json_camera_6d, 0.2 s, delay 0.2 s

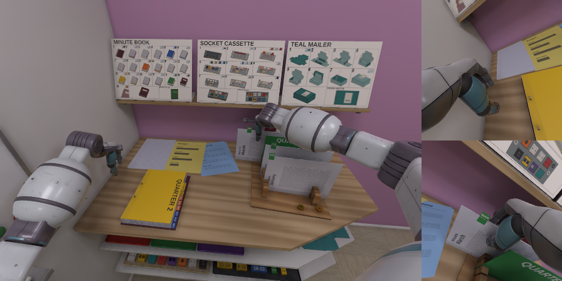R 255 -24 1018, 4 72 69, 20 -69 70, 15, tips 21 40 153, 34 76 154, 9 75 154. L -430 117 860, -1 80 61, 25 59 -77, 52, tips 21 -22 153, 30 -94 154, 6 -94 154. Base. Head -26 34. Camera 734, 0 -83 -56
{"right": {"position": [0.255, -0.024, 1.018], "rotation": [-0.980, -0.112, 0.166, 0.197, -0.687, 0.700], "gripper": 0.015, "thumb": [0.021, 0.040, 0.153], "index": [0.034, 0.076, 0.154], "middle": [0.009, 0.075, 0.154]}, "left": {"position": [-0.430, 0.117, 0.860], "rotation": [0.968, -0.145, 0.206, 0.252, 0.588, -0.769], "gripper": 0.052, "thumb": [0.021, -0.022, 0.153], "index": [0.030, -0.094, 0.154], "middle": [0.006, -0.094, 0.154]}, "base": [0.000, 0.000, 0.000], "head": [-0.452, 0.593]}

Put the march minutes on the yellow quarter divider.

{"right": {"position": [0.255, -0.023, 1.016], "rotation": [-0.980, -0.112, 0.166, 0.197, -0.687, 0.700], "gripper": 0.008, "thumb": [0.021, 0.044, 0.153], "index": [0.034, 0.072, 0.154], "middle": [0.009, 0.071, 0.154]}, "left": {"position": [-0.430, 0.117, 0.860], "rotation": [0.968, -0.145, 0.204, 0.250, 0.587, -0.770], "gripper": 0.052, "thumb": [0.021, -0.022, 0.153], "index": [0.030, -0.094, 0.154], "middle": [0.006, -0.094, 0.154]}, "base": [0.000, 0.000, 0.000], "head": [-0.452, 0.593]}
